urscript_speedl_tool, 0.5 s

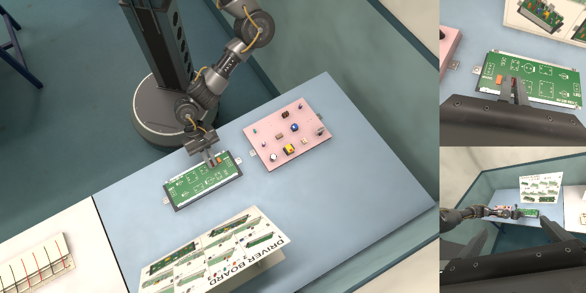R -443 425 587, 68 56 -47, -61 9 -79, 110. L -98 981 316, 31 76 -57, -88 0 -48, 8. Camera 1037, -7 93 36, 100 7 0

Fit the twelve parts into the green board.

speedl(in_tool([0.000, 0.000, 0.000, 0.00, 0.00, 0.00]), a=5) # right
rq_move(0) # right
speedl(in_tool([-0.001, 0.000, 0.001, 0.00, 0.00, 0.00]), a=5) # left
rq_move(202) # left
